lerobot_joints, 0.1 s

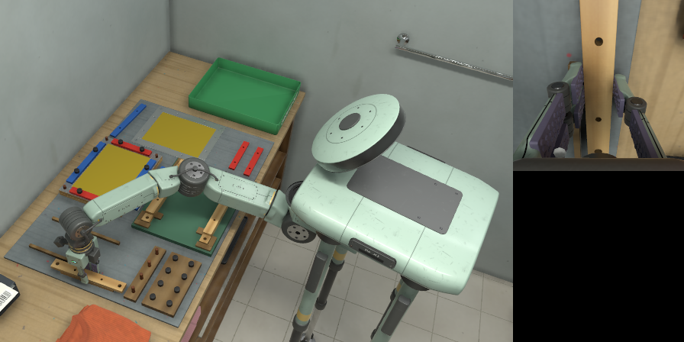R joints -13 103 -96 59 -75 91 59, 703 447 41, 0 0 -100, -22 98 0, 29. Torso joints 572. Base. Camera -70 1006 1457, 29 -63 -72, -85 -51 10
{"j1.pos": -13.2, "j2.pos": 103.3, "j3.pos": -96.4, "j4.pos": 59.4, "j5.pos": -75.3, "j6.pos": 91.2, "j7.pos": 59.4, "grip.pos": 24, "t1.pos": 571.7, "forward.pos": 0.0, "left.pos": 0.0, "turn_left.pos": 0.0}

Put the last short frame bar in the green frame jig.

{"j1.pos": -13.4, "j2.pos": 105.5, "j3.pos": -95.2, "j4.pos": 58.1, "j5.pos": -74.1, "j6.pos": 93.7, "j7.pos": 58.7, "grip.pos": 15, "t1.pos": 571.7, "forward.pos": 0.0, "left.pos": 0.1, "turn_left.pos": 0.0}
